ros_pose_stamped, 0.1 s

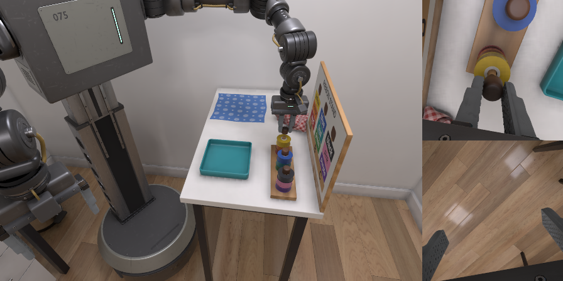R 485 -316 1048, 0 0 -100, 0 100 0, 110. L 562 374 910, -1 0 -100, -79 -61 1, 23. Base. Camera 878 -301 1451, -55 54 -63, 73 68 -6
right_pose: {position: {x: 0.4846, y: -0.3159, z: 1.0476}, orientation: {x: 0.000, y: -1.000, z: 0.000, w: 0.000}}
right_gripper: {position: 0.1100}
left_pose: {position: {x: 0.5622, y: 0.3741, z: 0.9099}, orientation: {x: 0.896, y: -0.443, z: -0.004, w: 0.001}}
left_gripper: {position: 0.0225}
base: {forward: 0.0000, left: 0.0000, turn_left: 0.000}

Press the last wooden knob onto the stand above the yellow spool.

right_pose: {position: {x: 0.4842, y: -0.3155, z: 1.0479}, orientation: {x: 0.000, y: -1.000, z: 0.000, w: 0.000}}
left_pose: {position: {x: 0.5642, y: 0.3720, z: 0.8985}, orientation: {x: 0.895, y: -0.445, z: 0.001, w: -0.002}}
left_gripper: {position: 0.0000}
base: {forward: -0.0001, left: 0.0000, turn_left: 0.000}
